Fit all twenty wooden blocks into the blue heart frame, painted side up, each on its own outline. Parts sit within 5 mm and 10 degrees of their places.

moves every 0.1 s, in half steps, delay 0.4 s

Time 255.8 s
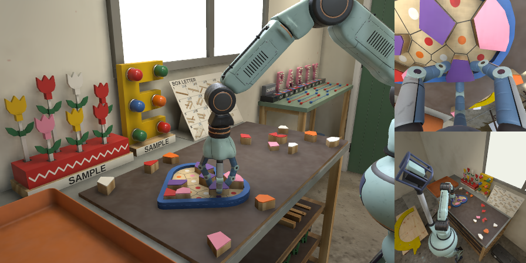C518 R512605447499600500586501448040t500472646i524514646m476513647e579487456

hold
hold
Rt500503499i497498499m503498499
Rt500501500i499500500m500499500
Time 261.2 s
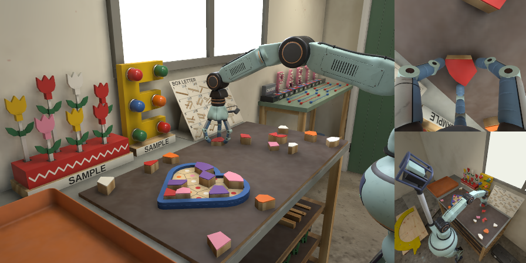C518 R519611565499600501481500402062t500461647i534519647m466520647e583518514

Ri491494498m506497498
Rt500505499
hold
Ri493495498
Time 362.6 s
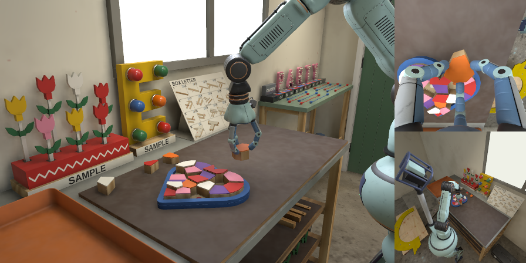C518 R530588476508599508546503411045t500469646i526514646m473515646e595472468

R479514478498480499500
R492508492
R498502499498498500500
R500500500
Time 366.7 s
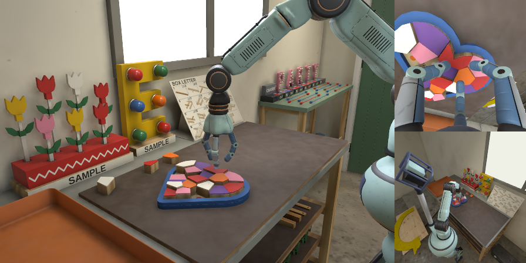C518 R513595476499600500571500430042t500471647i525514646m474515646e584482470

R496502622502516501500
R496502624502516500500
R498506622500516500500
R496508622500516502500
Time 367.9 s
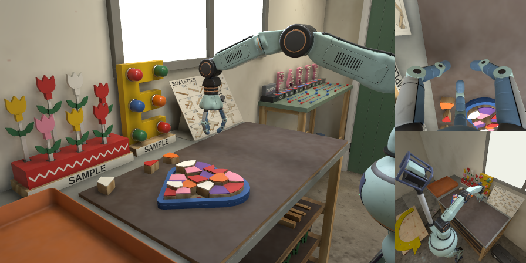C518 R511597554500600500543500410042t500471647i525515646m475514646e581511507

hold
hold
hold
B500502500
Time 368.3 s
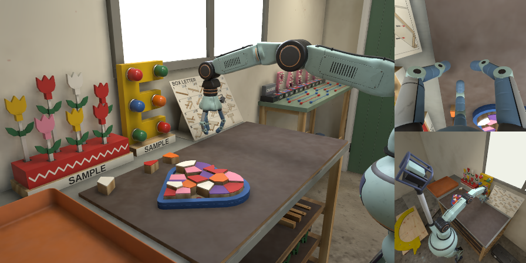C518 R511600562500600500538500407042t500471647i525515646m475514646e580521512

B500505500
B500509500
B500513500
B500517500
B500521500
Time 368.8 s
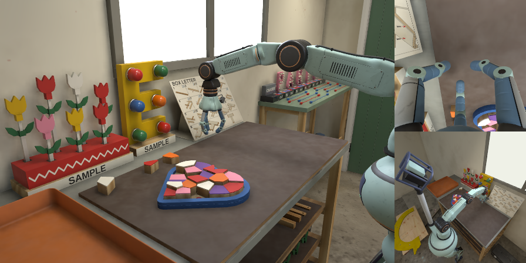C518 R511600562500600500538501407042t500471647i525515646m475514646e580521512

B500524500
B500526500
B500529500
B500531500
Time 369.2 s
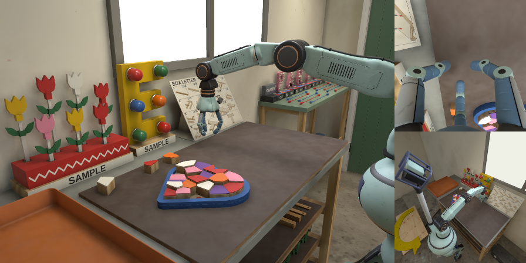C518 R507600558500600500538501407042t500471647i525515646m475514646e577521507

B500534500
B501536500
B501537500
B500537500
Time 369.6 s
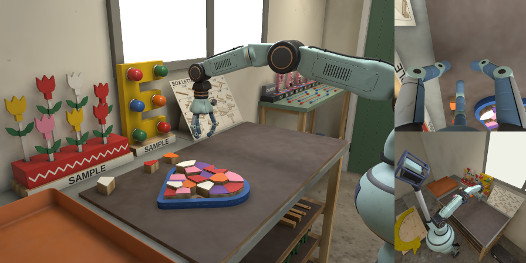C518 R500600549500600500538501407042t500471647i525515646m475514646e569521499

B500538500
B500539500
B500539500
B500538500
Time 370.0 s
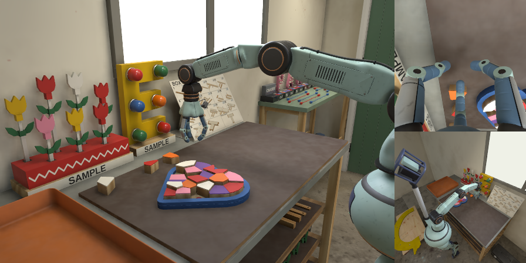C518 R490600537500600501538501407042t500471647i525515646m475514646e559521487

B500537500
B500536500
B500534500
B500532500
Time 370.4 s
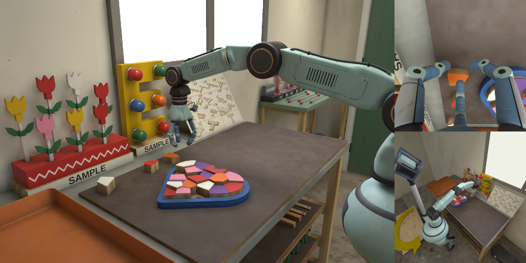C518 R480600524500600501538501407042t500471647i525515646m475514646e549521474

B500530500
B501527500
B501524500
B500521500
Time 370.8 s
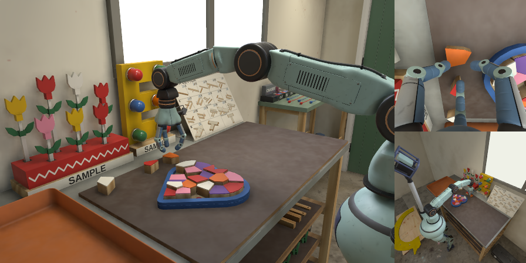C518 R470600512500600501538501407042t500471647i525515646m475514646e539521462

B500518500
B500514500
R500500500 B500510500
B500507500
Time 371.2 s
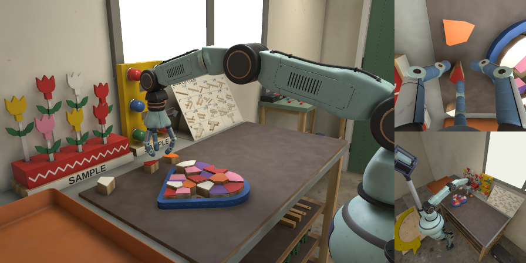C518 R462600503500600501538501407042t500471647i525515646m475514646e531521453

hold
hold
hold
R494504499
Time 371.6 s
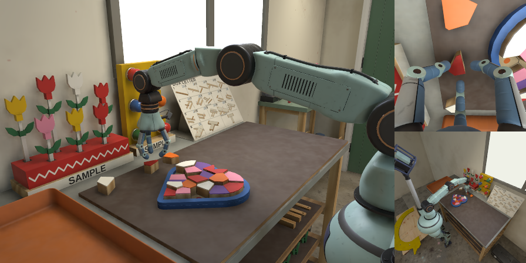C518 R458600498500600501538501407042t500471647i525515646m475514646e527521448

R486510495
R486518495
R491524498
R496526499
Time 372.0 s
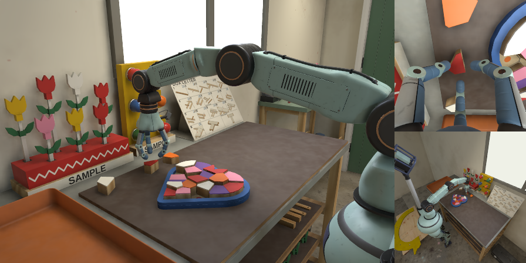C518 R457600498500600501538501407042t500471647i525515646m475514646e526521447

R498524500
R500518500
R500512500
hold
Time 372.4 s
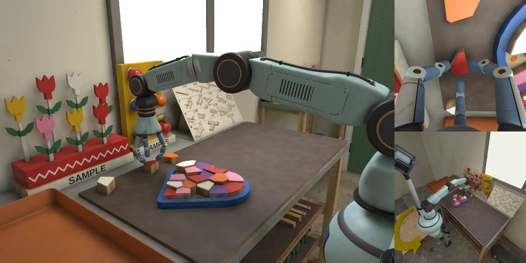C518 R455603497500600501538501407042t500471647i525515646m475514646e525526447

hold
Rt500505500i496498500m503498500
hold
Rt500505500i496498500m503498500
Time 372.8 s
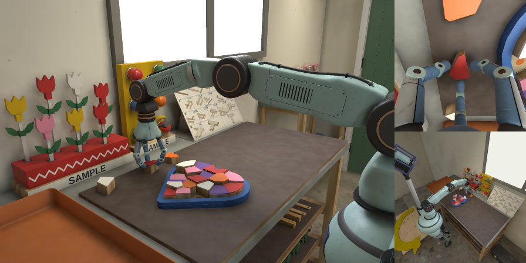C518 R455608497500600500538501407042t500471647i525515646m475514646e524528447

Rt500505500i496498500m503498500
Rt500505500i496498500m503498500
Rt500501500i500499500m500500501
Rt500504498i496497498m504498498
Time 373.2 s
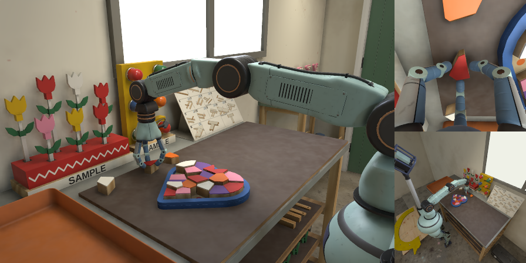C518 R455608497500600501538501407036t500475647i523513646m477513646e524528447

Rt500506497i493496497m507496497
hold
hold
R500480500500510500500
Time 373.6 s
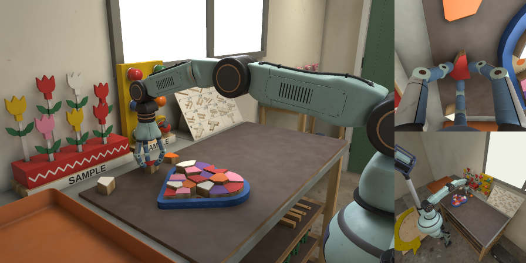C518 R455608497500600501538501407033t500477647i521513647m478513647e524528447

R503458495500520500500
R521440475500530500500
R542434449500540500500
R559438427500546500500
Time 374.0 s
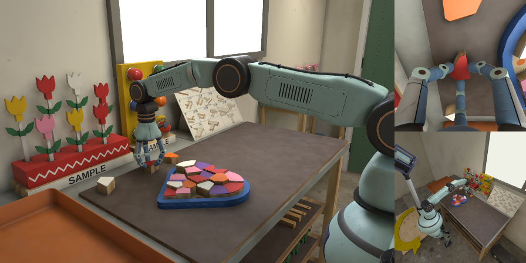C518 R455608497500600500537501407031t500478647i520512646m479513646e524528447

R573456409500550498500
R585472396500552498500
R588486393500552498500
R586498394498552499500
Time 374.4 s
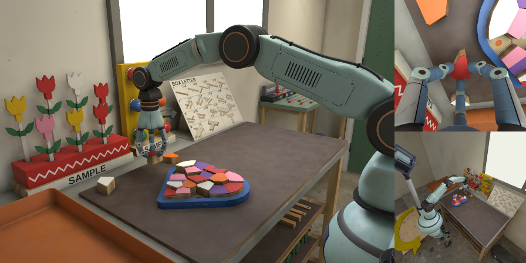C518 R460595490499600501512501401031t500478646i520512646m479513646e528510444

R586506394498554499500
R580514403498550499500
R569522416498546499500
R549524439498536499500
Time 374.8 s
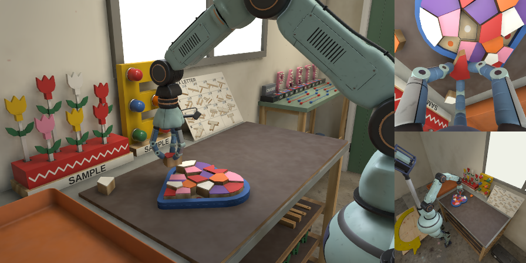C518 R478590468499600502474501404031t500478646i520512646m479513646e540482431

R529522465500524498500
R512514483500512498500
R504506493
R501502498498500499500
